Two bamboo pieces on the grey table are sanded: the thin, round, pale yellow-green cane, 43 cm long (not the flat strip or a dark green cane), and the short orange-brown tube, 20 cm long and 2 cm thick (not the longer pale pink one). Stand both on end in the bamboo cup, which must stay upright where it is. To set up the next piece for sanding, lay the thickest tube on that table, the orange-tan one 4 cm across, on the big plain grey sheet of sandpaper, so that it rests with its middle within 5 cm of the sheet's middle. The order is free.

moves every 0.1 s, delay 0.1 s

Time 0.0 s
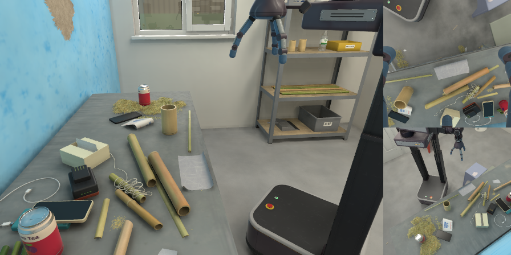C525 R547524427500600500437500423142t500418647i571541647m429541647e566462444

hold
R500501500
R500504500
R500508500e500509500
R500514500e500514500
R500519500e500519500
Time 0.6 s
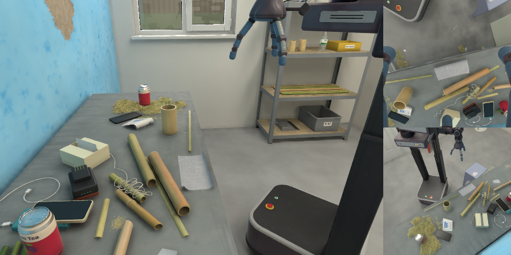C525 R547526427500600500437500423142t500418647i571541647m429541647e566465444

R500523500e500523500
R500527500e500525500
R500532500e500527500
R500535500e500528500
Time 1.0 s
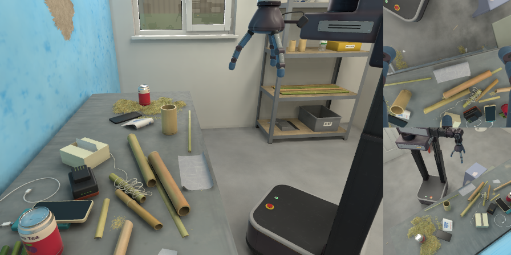C525 R547535427500600500437500423142t500418647i571541647m429541647e566473444

R500535500e500528500
R500534501e500528500
R500535501e500528500
R500534501e500528500
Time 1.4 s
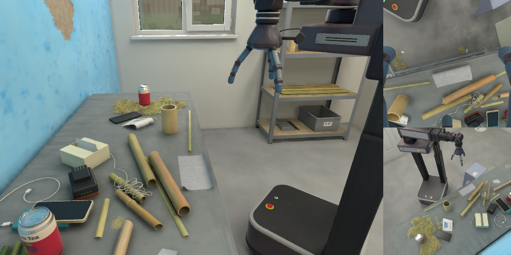C525 R547545427500600500437500423142t500418647i571541647m429541647e566483444

R500534500e500528500
R500534500e500528500
R500534500e500528500
R500534500e500528500
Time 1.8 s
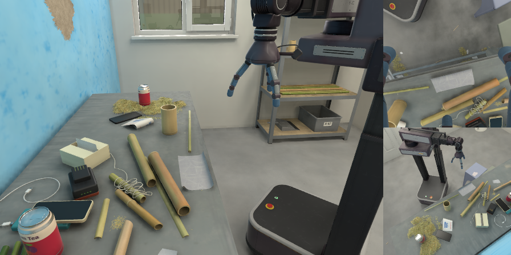C525 R547555427500600500437500423142t500418647i571541647m429541647e566493444

R500534500e500528500
R500534500e500528500
R500534500e500528500
R500534500e500528500
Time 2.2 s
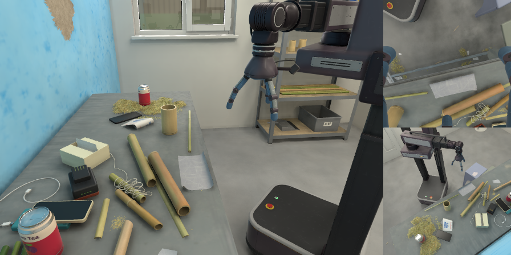C525 R547565427500600500437500423142t500418647i571541647m429541647e566503444

R500534500e500528500
R500534500e500528500
R500535500e500528500
R500534500e500528500
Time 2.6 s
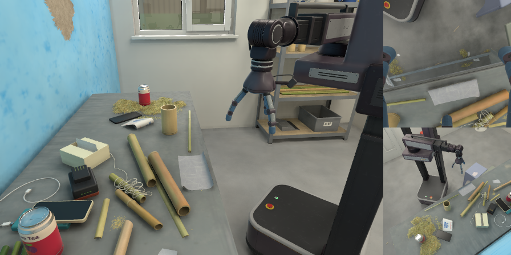C525 R547575427500600500437500423142t500418647i571541647m429541647e566513444

R500534500e500528500
R500534500e500528500
R500534500e500528500
R500534500e500528500
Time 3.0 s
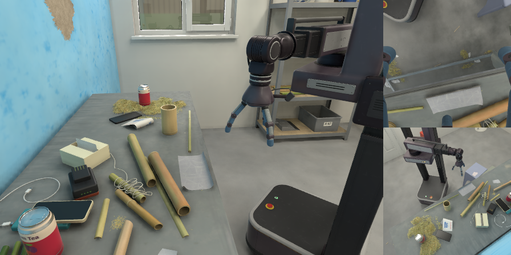C525 R547585427500600500437500423142t500418647i571541647m429541647e566523444

R500534500e500528500
R500533500e500528500
R500531501e500528500
R500527501e500527500
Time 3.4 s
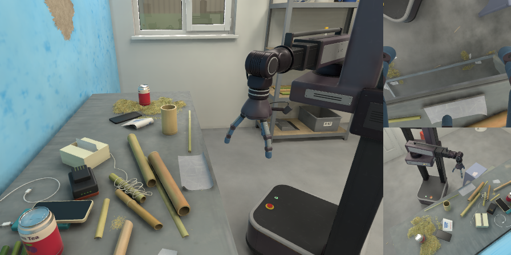C525 R547595427500600500437500423142t500418647i571541647m429541647e566533444

R500522501e500522500
R500515500e500515500
R500508500e500508500
hold
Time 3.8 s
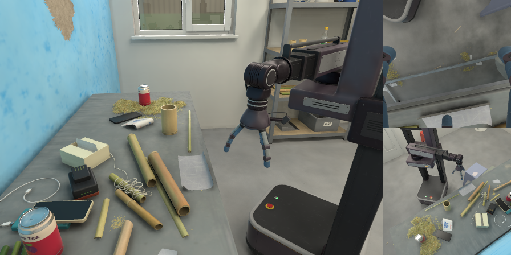C525 R547601427500600500437500423142t500418647i571541647m429541647e566540444

hold
hold
R490500495500502500500t500503500i498499500m502499500
R477500489500504500500t500508500i493496500m507496500
R461500482500506500500t500512500i490494500m510494500
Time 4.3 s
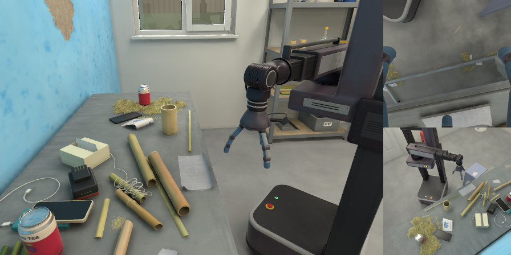C525 R546601427500600500436500423142t500420647i569540647m431540647e563540443

R450500477500508500500t500510500i491495500m509495500
R444500474500510500500t500508500i491495500m509495500
R442500473500511500500t500506500i491495500m509495500
R442500473500511500500t500505500i491495500m509495500
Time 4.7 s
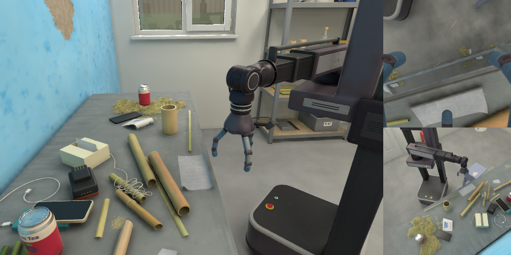C525 R529601418500600500428500430116t500434647i557533647m443533647e545540433

R442500473500511501500t500505500i491495500m509495500
R441500473500512501500t500507500i491495500m509495500
R441500474500512501500t500508500i491494500m509495500
R442500474500512500500t500508500i491495500m509495500
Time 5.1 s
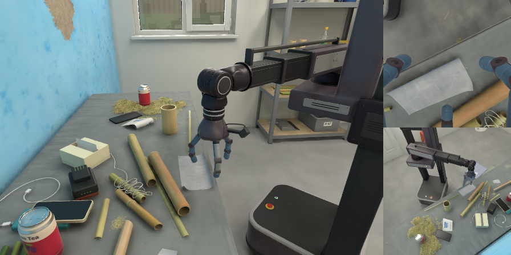C525 R508601409500600500419500441094t500441647i546527647m454527647e526540423

R443500474499512500500t500508500i496498500m504498500
R449500476499512500500t500508500i496498500m504498500
R456500480500510501500t500508500
R467499485500508501500t500501499i494496499m506496499
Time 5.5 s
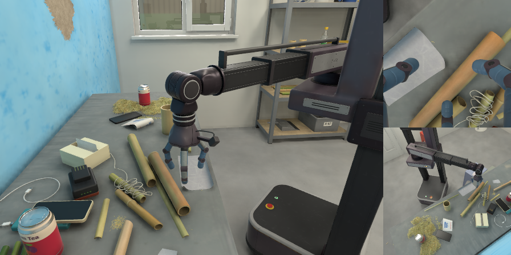C525 R489601400501600500412500453077t500452647i539523647m461523647e508540414

R477499490500506501500t500508499i486492497m514491497
R487500494t500503499i498499499m502499499
Rt500501500i505503500m495503500
R499500499i508504501m492505501
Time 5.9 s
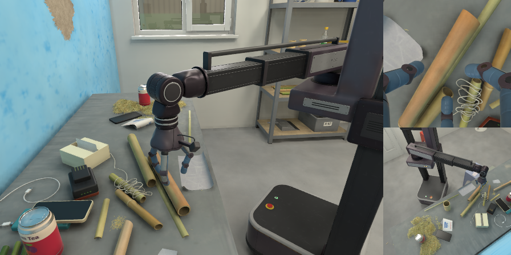C525 R481601396500600500409500459061t500457646i532518646m468518646e502540411

hold
hold
R500500500
R500505500e499505500
R500513500e499513500
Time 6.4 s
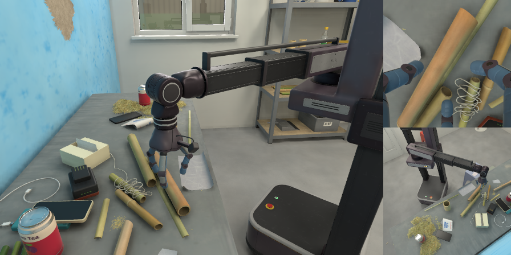C525 R481602396500600500409500459072t500456646i538521646m462522646e502540411

R500523500e499521500
R500529500e499526500
R500532500e499528500
R500530500e499528500
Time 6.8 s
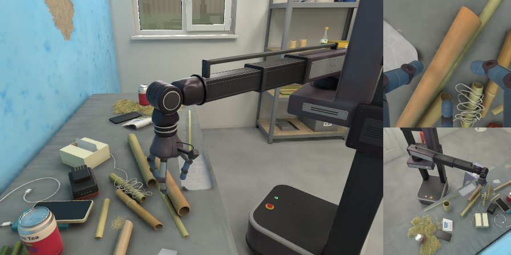C525 R481609396500600500409500459072t500456646i538522646m462522646e502549411

R500523500e499524500
R500514500e499514500
hold
hold
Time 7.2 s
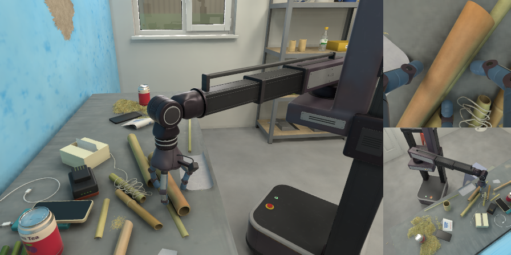C525 R481616396500600500409500459072t500456646i538522646m462522646e502555411

hold
Rt500503500i497499500m503498500
Rt500509500i492496500m508496500
Rt500512500i490494500m510494500
Rt500512500i490494500m510494500
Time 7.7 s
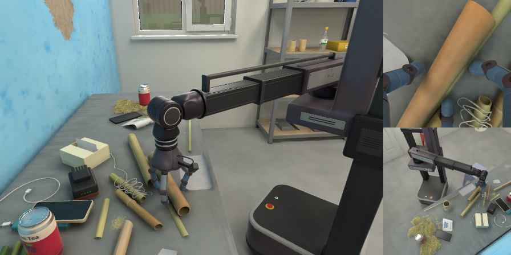C525 R481616396500600500409500459061t500462646i534519646m466520646e502555411

Rt500512500i490494500m510494500
Rt500501500i498499500m502499500
Rt500510496i490492495m510493495
R500500500t500519491i480485489m519486489
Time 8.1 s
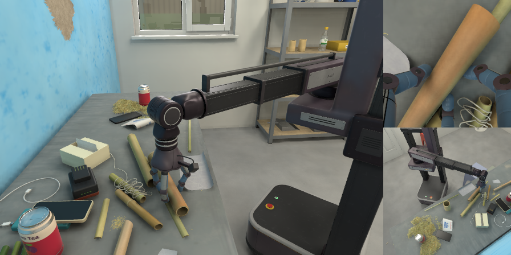C525 R481616396500600500409500459048t500467647i526517647m474517647e502555411

Rt500525489i475482486m524483486
Rt500526489i483483489m517484490
Rt500528488i491483493m509484494
Rt500527489i499483497m502483497
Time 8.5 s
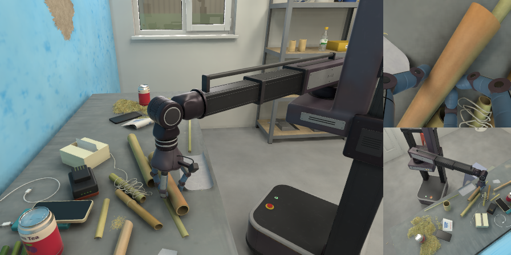C525 R481616396500600500409500459028t500467646i509514640m491514640e502555411

Ri500482497m500483497
Ri500481496m500482496
R500499500t500528488i501481496m499481496
R500494500e499494500
